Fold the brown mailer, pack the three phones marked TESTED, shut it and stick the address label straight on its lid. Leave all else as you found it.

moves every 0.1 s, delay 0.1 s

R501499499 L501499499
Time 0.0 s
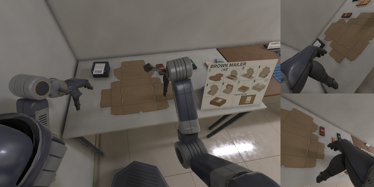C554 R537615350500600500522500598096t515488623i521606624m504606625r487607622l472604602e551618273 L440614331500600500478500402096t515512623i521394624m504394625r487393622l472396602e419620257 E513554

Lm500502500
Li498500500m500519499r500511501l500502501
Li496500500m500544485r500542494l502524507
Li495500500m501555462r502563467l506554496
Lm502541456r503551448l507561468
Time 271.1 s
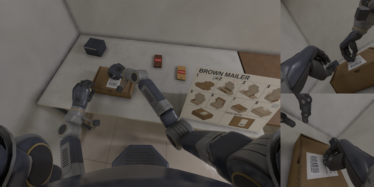C560 R463646365466590526427457554001t516540623i521556625m504556625r487558622l472560609e544621276 L442633338509557582493582443018t515470624i520437626m504437625r488436621l472434610e463619212 E500560

R500493499t499495502
R500489500t499494502
R500487498t500498501
R498492482t500501500
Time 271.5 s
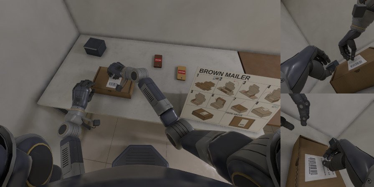C560 R463643364466591525427458554006t514535625i521556625m504556625r487558622l472560609e544621276 L442633337509557581493582443018t515470624i520437626m504437625r488436621l472434610e463619211 E500560

R495498467
R496505473
R499510490
R500512499
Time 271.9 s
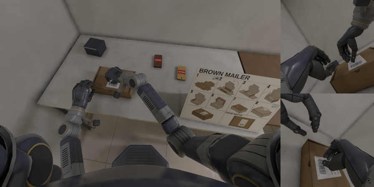C560 R462643355466591525427458554005t515536625i521556625m504556625r487558622l472560609e545624270 L442632337509557582493582443018t515470624i520437626m504437625r488436621l472434610e463619212 E500560

R500510501
R500506500
R501504499t500498500
R500499499t500497500
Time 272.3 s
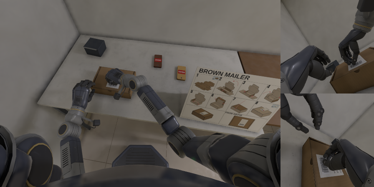C560 R461646355466590526427457554002t515540624i521556625m504556625r487558622l472560609e546624270 L442633338509557582493582443018t515470624i520437626m504437625r488436621l472434610e463619212 E500560

R500493499t500495501
R500488499
R501487499t500499500
R501492499
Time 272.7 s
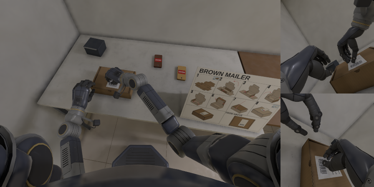C560 R462643355466591525427458554006t515536625i521556625m504556625r487558622l472560609e546624270 L442633337510557581493582443018t515470624i520437626m504437625r488436621l472434610e463619211 E500560

Rt500501500
hold
R500500499
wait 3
R500499498
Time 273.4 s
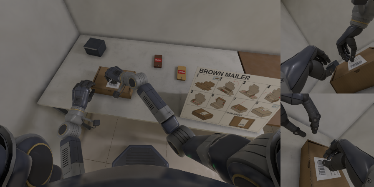C560 R461642355466591525427458554005t515537624i521556625m504556625r487558622l472560609e545623270 L442633337509557581493582443018t515470624i520437626m504437625r488436621l472434610e463619211 E500560

hold
hold
hold
R504484498t500493500i500508500m500508500r500507500l500507500 L496494499t500508501i501492500m500492500r500492500l500492500
R509469495t500484500i500516500m500515500r500512499l499514500 L491489499t500516501i501484500m500483500r500488500l500486500
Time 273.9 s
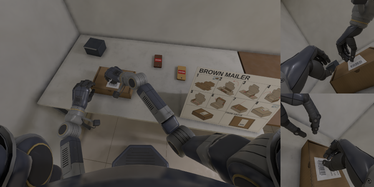C560 R461642355466591525427458554005t515537624i521556625m504556625r487558622l472560609e545624270 L442633337509557581493582443018t515470624i520437626m504437625r488436621l472434610e463619211 E500560

R522467487t500477500i500523500m500523500r500518500l499519500 L489485499t500523500i500477500m500481500r500482501l500478499
R535473479t500475500i500524500m500524500r500521500l499521500 L488484499m500483500r500485501
R542477476m500517500l501515500 L487483499r500487500
R544479475r500512500 L487482499
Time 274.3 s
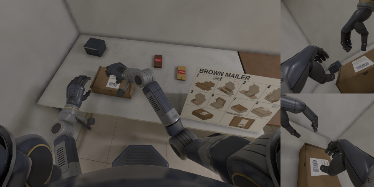C560 R470629350466590526427457554050t515515625i521580625m504579625r487576622l471580610e549625266 L438627337510557581493582443060t515491625i521415626m504417625r488418622l472412609e462620213 E500560

R544481476l502503499 L488484499
R541483477i500501500l501502499 L489486499
R534486481 L490488499
R526489485 L493490499
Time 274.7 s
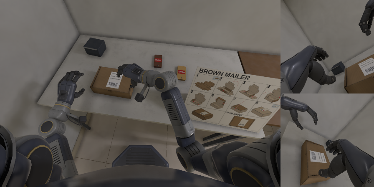C560 R489620340466590526428457554067t515505625i521588625m504588625r487588622l473587610e554628256 L432620337510557581493582443067t515495624i521412626m504412625r488411622l472410609e461621216 E500560

R514494491l499504499 L496495499
R505498497 L499498499
hold
hold
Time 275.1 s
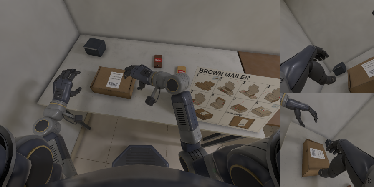C560 R496618336466590525427457554068t515505625i521588625m504588625r487588622l473589609e556628253 L430618337510557581493582443067t515495624i521412626m504412625r488411622l472410609e460622217 E500560

hold
hold
L501499498
L501498498
hold
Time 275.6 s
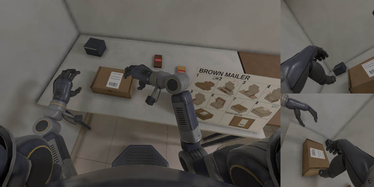C560 R496618336466591525427458554068t515505625i521588625m504588625r487588622l473591609e556628253 L430618337509557581493582443067t515495624i521412626m504412625r488411622l472410609e460622217 E500560

hold
hold
hold
hold
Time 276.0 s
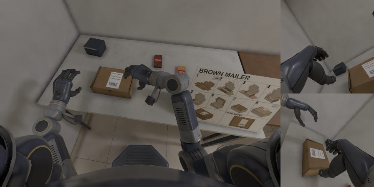C560 R496618336466591525427458554068t515505625i521588625m504588625r487588622l473591609e556628253 L430617337509557581493582443067t515495624i521412626m504412625r488411622l472410609e460622217 E500560

hold
hold
hold
hold
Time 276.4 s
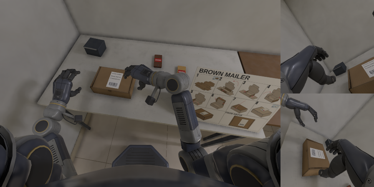C560 R496618336466591525427458554068t515505625i521588625m504588625r487588622l473591609e556628253 L430617337509557581493582443067t515495624i521412626m504412625r488411622l472410609e460622217 E500560

done
